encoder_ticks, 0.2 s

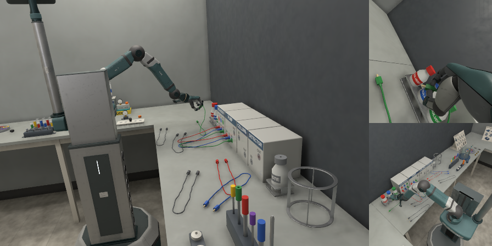R joints 75 52 96 -30 -14, 251 -671 128, -2 -45 -89, 42 -81 40, 2, tips 17 36 106, 19 60 106, 6 45 63. Torso joints 690. Base. Camera -1487 -340 588, 95 -11 -30, -14 -99 -8
2897,2638,3145,1704,1892,2,17,36,106,19,60,106,6,45,63,690,0,0,2048

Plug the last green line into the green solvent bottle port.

2913,2636,3132,1683,1780,0,18,47,100,20,52,103,6,45,63,690,0,0,2048
